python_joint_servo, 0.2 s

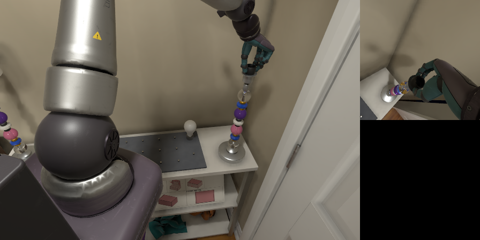R joints -9 40 -45 89 30 28 2, 601 -248 437, 0 2 -100, 71 -71 -2, 29, tips 15 24 124, 24 68 125, 6 68 125, -10 41 57, -22 41 51. Torso joints 855. Base. Camera -117 -219 765, 74 23 -64, 30 -95 0
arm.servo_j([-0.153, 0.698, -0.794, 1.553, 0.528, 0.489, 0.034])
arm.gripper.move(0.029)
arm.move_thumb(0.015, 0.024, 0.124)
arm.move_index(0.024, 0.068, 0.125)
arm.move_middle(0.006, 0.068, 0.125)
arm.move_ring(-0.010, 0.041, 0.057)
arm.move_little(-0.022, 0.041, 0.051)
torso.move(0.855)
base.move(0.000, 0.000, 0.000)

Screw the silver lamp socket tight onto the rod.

arm.servo_j([-0.381, 0.996, -1.183, 1.389, 0.479, 0.843, 0.770])
arm.gripper.move(0.014)
arm.move_thumb(0.018, 0.045, 0.118)
arm.move_index(0.023, 0.059, 0.123)
arm.move_middle(0.006, 0.059, 0.122)
arm.move_little(-0.021, 0.041, 0.051)
